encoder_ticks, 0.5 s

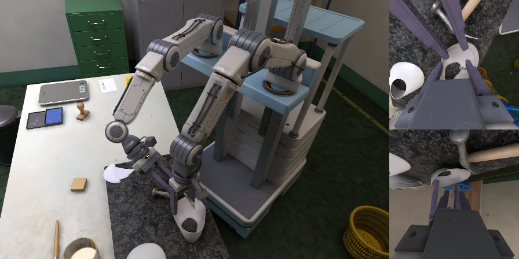R joints -15 81 46 64 71 58, 797 163 110, -20 82 -53, -97 -24 0, 24. L joints 3 58 78 0 43 -100, 805 213 80, 0 0 -100, -99 12 0, 56. Torso joints 718. Camera 1154 539 815, -56 -49 -66, -69 72 5
1881,2967,2573,2773,2852,2706,24,2083,2713,2936,2050,2542,907,56,718

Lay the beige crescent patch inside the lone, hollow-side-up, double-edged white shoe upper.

1872,2917,2666,2797,2789,2546,24,2083,2713,2935,2050,2543,907,56,718
